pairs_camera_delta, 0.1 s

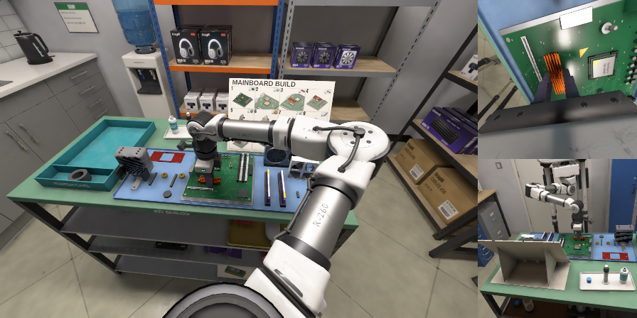R -102 74 662, 0 73 68, 9 -68 73, 23. Base. Head -11 43. Camera 540, 0 -73 -68

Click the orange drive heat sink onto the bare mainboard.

grip=+9 | base forward=+0 left=+0 turn_left=+0.0
